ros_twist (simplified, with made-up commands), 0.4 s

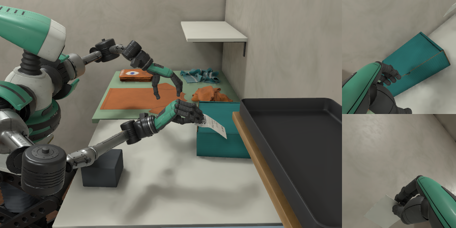R 669 -111 1013, 96 1 -26, 26 0 96, 0, tips 16 41 123, 21 51 125, 4 51 125, -12 44 120, -27 49 109. L 554 169 985, 19 2 -98, -98 -2 -19, 66, tips 15 -6 124, 21 -87 126, 4 -87 125, -12 -88 122, -28 -88 110. Base. Camera 627 -1029 1418, -5 92 -40, 100 5 0

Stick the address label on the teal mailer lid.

right_twist: {linear: {x: 0.000, y: 0.000, z: 0.000}, angular: {x: 0.00, y: 0.00, z: 0.00}}
right_gripper: {position: 0.000}
right_thumb: {thumb_x: 0.000, thumb_y: 0.000, thumb_z: 0.000}
right_index: {index_x: 0.000, index_y: 0.000, index_z: 0.000}
right_middle: {middle_x: 0.000, middle_y: 0.000, middle_z: 0.000}
right_ring: {ring_x: 0.000, ring_y: 0.000, ring_z: 0.000}
right_little: {little_x: 0.000, little_y: 0.000, little_z: 0.000}
left_twist: {linear: {x: 0.000, y: 0.000, z: 0.000}, angular: {x: 0.00, y: 0.00, z: 0.00}}
left_gripper: {position: 0.066}
left_thumb: {thumb_x: 0.000, thumb_y: 0.000, thumb_z: 0.000}
left_index: {index_x: 0.000, index_y: 0.000, index_z: 0.000}
left_middle: {middle_x: 0.000, middle_y: 0.000, middle_z: 0.000}
left_ring: {ring_x: 0.000, ring_y: 0.000, ring_z: 0.000}
left_little: {little_x: 0.000, little_y: 0.000, little_z: 0.000}
cmd_vel: {linear: {x: 0.091, y: 0.000}, angular: {z: -0.001}}
